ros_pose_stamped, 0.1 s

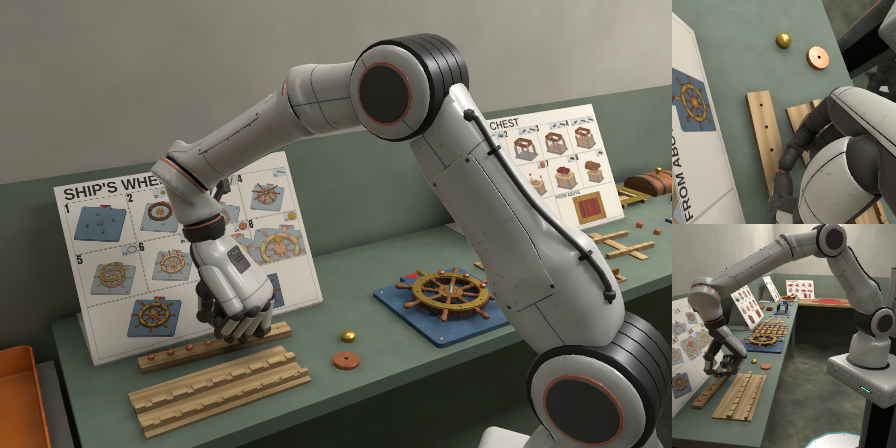R 633 -151 27, 38 3 -93, -92 -8 -38, 0, tips 24 53 155, 26 78 156, 9 64 90, -14 60 80, -31 59 72. Base. Camera 81 583 603, 39 -84 -38, -91 -42 -1
pose: {position: {x: 0.6333, y: -0.1515, z: 0.0267}, orientation: {x: -0.723, y: 0.664, z: -0.131, w: 0.141}}
gripper: {position: 0.0000}
thumb: {thumb_x: 0.0241, thumb_y: 0.0530, thumb_z: 0.1552}
index: {index_x: 0.0264, index_y: 0.0776, index_z: 0.1562}
middle: {middle_x: 0.0092, middle_y: 0.0640, middle_z: 0.0895}
ring: {ring_x: -0.0145, ring_y: 0.0601, ring_z: 0.0797}
little: {little_x: -0.0311, little_y: 0.0594, little_z: 0.0721}
base: {forward: 0.0000, left: 0.0000, turn_left: 0.000}

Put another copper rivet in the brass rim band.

pose: {position: {x: 0.6203, y: -0.1613, z: 0.0522}, orientation: {x: -0.715, y: 0.671, z: -0.134, w: 0.141}}
thumb: {thumb_x: 0.0251, thumb_y: 0.0592, thumb_z: 0.1521}
index: {index_x: 0.0271, index_y: 0.0737, index_z: 0.1548}
middle: {middle_x: 0.0092, middle_y: 0.0635, middle_z: 0.0898}
ring: {ring_x: -0.0148, ring_y: 0.0605, ring_z: 0.0795}
little: {little_x: -0.0304, little_y: 0.0591, little_z: 0.0723}
